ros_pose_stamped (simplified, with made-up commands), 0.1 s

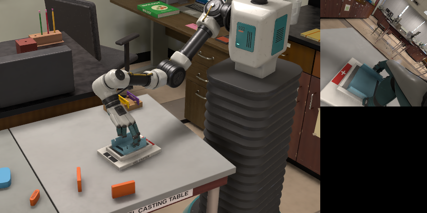R 579 -160 61, 0 10 -99, 14 98 10, 76, tips 15 2 124, 24 92 125, 6 92 125, -10 43 57, -22 41 52. Base. Camera 1667 967 1058, -66 -58 -48, -67 74 1
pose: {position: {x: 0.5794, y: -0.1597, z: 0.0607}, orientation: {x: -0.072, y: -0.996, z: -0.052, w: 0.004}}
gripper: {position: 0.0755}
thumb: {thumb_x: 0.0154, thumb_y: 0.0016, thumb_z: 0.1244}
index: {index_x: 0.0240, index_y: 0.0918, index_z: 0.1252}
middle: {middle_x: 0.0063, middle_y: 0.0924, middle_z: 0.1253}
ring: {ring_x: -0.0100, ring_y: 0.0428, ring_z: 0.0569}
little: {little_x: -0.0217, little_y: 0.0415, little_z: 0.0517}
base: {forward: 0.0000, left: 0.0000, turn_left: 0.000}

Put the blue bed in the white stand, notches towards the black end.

pose: {position: {x: 0.5795, y: -0.1576, z: 0.0547}, orientation: {x: -0.072, y: -0.997, z: -0.028, w: 0.004}}
gripper: {position: 0.0607}
thumb: {thumb_x: 0.0154, thumb_y: 0.0121, thumb_z: 0.1254}
index: {index_x: 0.0236, index_y: 0.0835, index_z: 0.1257}
middle: {middle_x: 0.0062, middle_y: 0.0873, middle_z: 0.1252}
ring: {ring_x: -0.0100, ring_y: 0.0432, ring_z: 0.0564}
little: {little_x: -0.0217, little_y: 0.0414, little_z: 0.0507}
base: {forward: 0.0000, left: -0.0001, turn_left: 0.000}
